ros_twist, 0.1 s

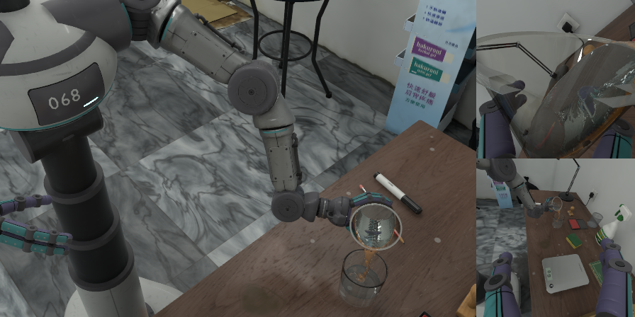R 315 -129 406, 29 84 -46, 95 -19 25, 83, tips 0 -50 96, 8 49 97, -8 49 97. L 468 370 137, 79 61 -7, 27 -45 -85, 60, tips 0 37 96, 8 -35 98, -8 -34 97. Camera 722 -207 864, -53 47 -71, 66 75 0

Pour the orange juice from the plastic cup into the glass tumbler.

right_twist: {linear: {x: 0.000, y: 0.000, z: 0.000}, angular: {x: 0.00, y: 0.00, z: 0.00}}
right_gripper: {position: 0.083}
right_thumb: {thumb_x: 0.000, thumb_y: 0.000, thumb_z: 0.000}
right_index: {index_x: 0.000, index_y: 0.000, index_z: 0.000}
right_middle: {middle_x: 0.000, middle_y: 0.000, middle_z: 0.000}
left_twist: {linear: {x: 0.006, y: -0.001, z: -0.002}, angular: {x: 0.15, y: 0.12, z: 0.00}}
left_gripper: {position: 0.046}
left_thumb: {thumb_x: 0.000, thumb_y: 0.000, thumb_z: 0.000}
left_index: {index_x: 0.000, index_y: 0.000, index_z: 0.000}
left_middle: {middle_x: 0.000, middle_y: 0.000, middle_z: 0.000}
